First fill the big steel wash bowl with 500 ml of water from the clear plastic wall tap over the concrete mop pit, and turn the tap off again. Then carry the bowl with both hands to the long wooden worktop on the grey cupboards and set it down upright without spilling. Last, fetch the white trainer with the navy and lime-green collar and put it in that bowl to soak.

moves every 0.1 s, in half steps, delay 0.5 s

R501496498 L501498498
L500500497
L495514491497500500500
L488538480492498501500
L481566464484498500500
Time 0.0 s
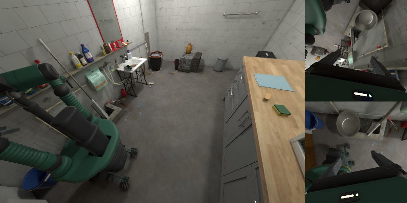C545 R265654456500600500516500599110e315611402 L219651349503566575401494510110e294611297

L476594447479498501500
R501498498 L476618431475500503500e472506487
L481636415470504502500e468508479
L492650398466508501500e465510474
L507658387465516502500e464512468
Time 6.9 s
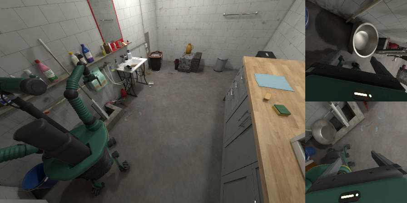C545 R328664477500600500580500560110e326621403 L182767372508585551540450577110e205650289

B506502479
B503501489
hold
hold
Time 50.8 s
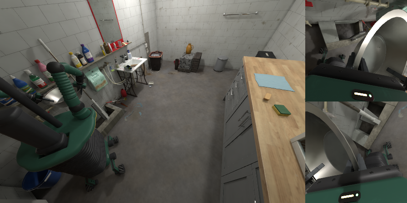C545 R274676471451587491585550518013e324571416 L210675444528586543568450554013e209572353

R500468497e498466512 L502466501e486466501
R498476496e498478512 L501476498e490478500
R499486494 L501484498503500500500e494492498
hold
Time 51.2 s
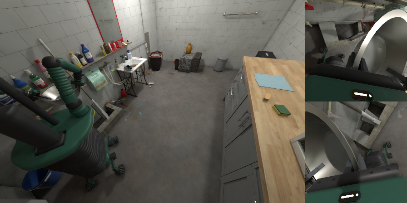C545 R274666472451587491585550518013e324562416 L210666444528586543568450554013e209563353

hold
hold
hold
B495498500
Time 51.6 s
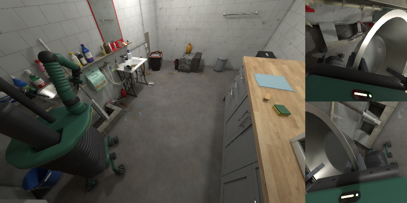C545 R274661472451587490585550518013e324554417 L210660444528586543568450554013e208556353

R501494496 B484492501
B470485502
B459480503
L517486495 B453477504
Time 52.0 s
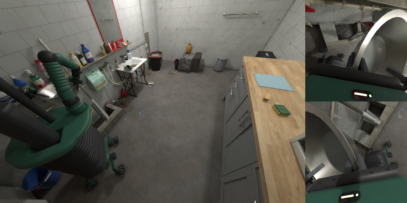C545 R274660472451587490585550518013e324554417 L210660444528586543568451554013e208556353

B453477505
B457480504
B467485503
B481491502
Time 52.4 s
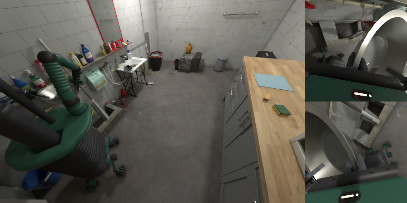C545 R277661467452587490585549518013e329554412 L213661440529586543567450555013e214556348

B494497500
B502497497
B506494494
B509490492
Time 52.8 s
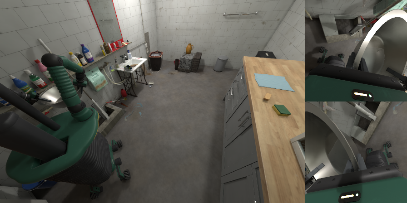C545 R296660452451587490584550519013e346554399 L232660424527586544567451555013e231556333

B512487489
R510494498 B515483486
B518480483
B520477480
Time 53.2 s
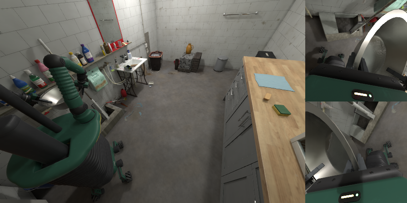C545 R299660450451587490585550519013e350554396 L236660421527586544567450555013e235556330

B523474477
B526470475
B528467473
B530465470
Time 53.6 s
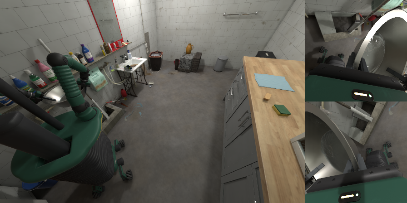C545 R305660457451587491585549516013e355554402 L241660430529586543569450553013e238556340

B532462467
B534459465
B537457464
B539455462
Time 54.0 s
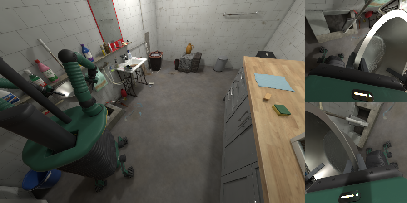C545 R320660471451587495586549511013e366554413 L254660449532586541572450548013e245556359

B540452459
B541450458
B543448457
B544447455
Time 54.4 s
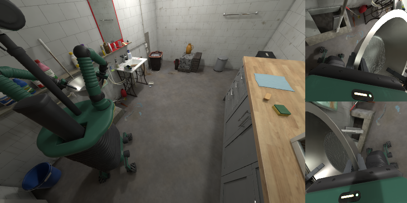C545 R342660490450587500587550502013e382554427 L275660475536586537577450541013e257556386

B545446454
B546445454
B546443453
B547442452
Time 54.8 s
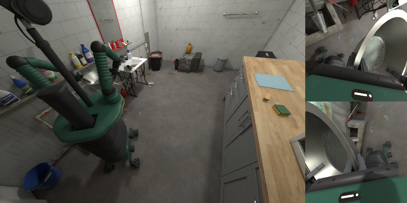C545 R373660510451587505586549491013e404554443 L303660503540586533581450531013e275556417

B547442451
B547442451
B548442452
B548443452
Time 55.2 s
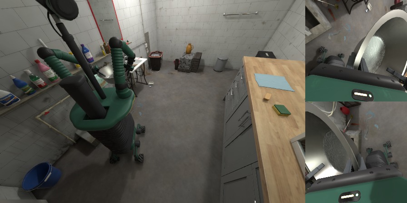C545 R410660528452587512584549480013e432554457 L340660531544586527584450520013e300556450

B547443452
B546444453
B546444453
B545445454
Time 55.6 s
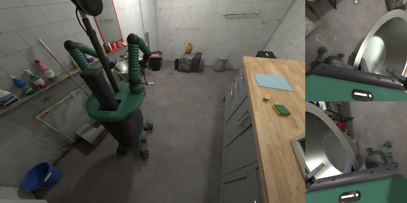C545 R452660541454587519580550467013e463554468 L384660555548586520587450507013e332556480

B544447455
B543449457
B542450458
B540452459
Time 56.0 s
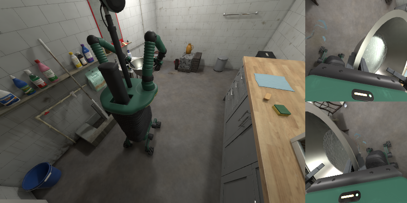C545 R495660549458587526575550456013e496554474 L430660572550586513587450494013e367556505

B538454461
B536456463
B535459466
B533462468
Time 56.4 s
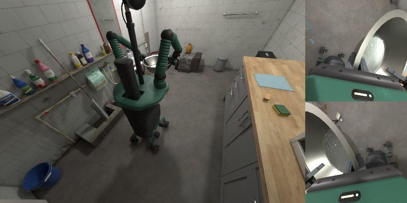C545 R536660549461587531568550446013e526554476 L475660581551586506585450482013e403556524

B530464469
B528467472
B526471475
B523474477
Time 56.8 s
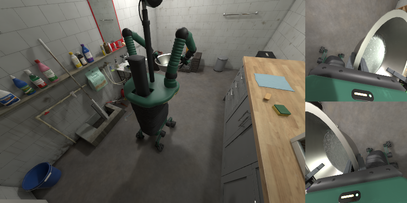C545 R572660545465587536561550438013e553554473 L514660584551586500582450472013e437556536

B520476480
B517479483
B514483485
B512487488
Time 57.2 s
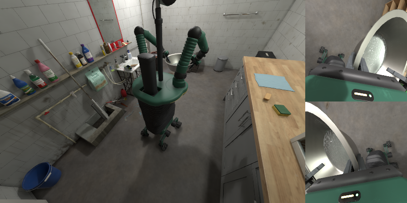C545 R600660539469587539555550433013e574554469 L546660583551586495579451465013e464556543

B509490491
B506493494
hold
B502500499
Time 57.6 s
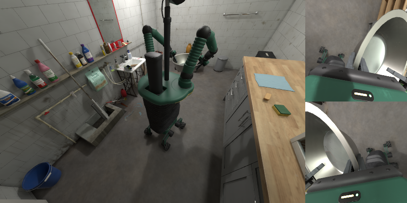C545 R618660534471587541551550430013e587554466 L567660581551586492577451460013e482556546

B504503496
B509505493
B513508489
B517510485
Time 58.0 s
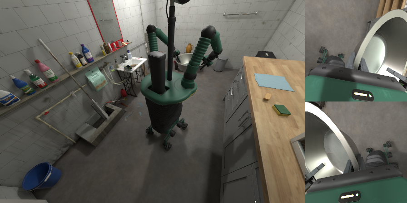C545 R626660530473587542548550428013e593554464 L576660579550586490576451458013e491556547

B522512482
B526514478
B530516475
B534518472
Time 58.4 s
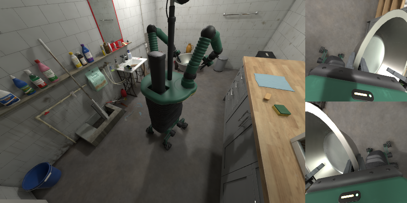C545 R626660531473587542548550428013e594554465 L577660580551586490575450456013e492556550

B537519468
B541521465
B545523463
B548525460
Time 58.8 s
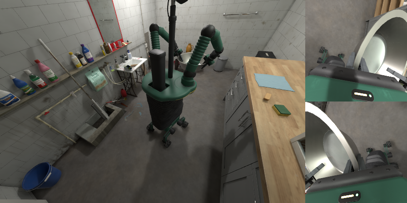C545 R632660536476587543544550425013e596554472 L586660588550586487573450452013e499556561

B550526457
B553527455
B556528453
B558529451
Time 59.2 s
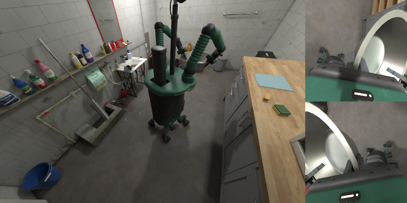C545 R643660543480587546536550421013e601554482 L602660599549586482568450446013e513556581

B560530450
B562531448
B564532447
B565533446
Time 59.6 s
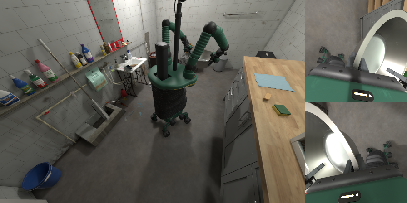C545 R658660551486587548526550417013e609554496 L625660612546586476560450438013e534556605

B566533445
B567533444
B567533444
B567533444
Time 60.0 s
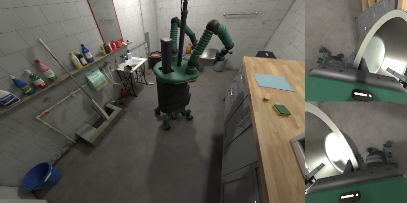C545 R680660558494587549511550414013e624554514 L658660624541586468549450428013e572556636

B566533445
B566533445
B565532445
B564532446
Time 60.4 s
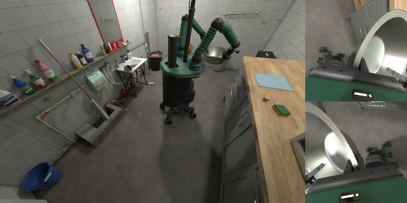C545 R700660562502587550498550413013e636554525 L688660630536586463537450422013e600556652

B563531448
B561531449
B559530450
B557529452
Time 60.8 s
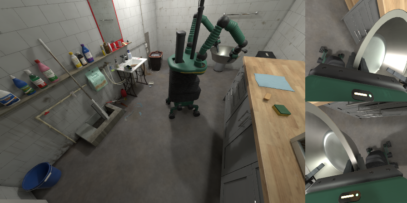C545 R723660562510587549484550415013e653554536 L722660631529586457524450417013e639556668

B555527455
B552526457
B549525459
B545524461
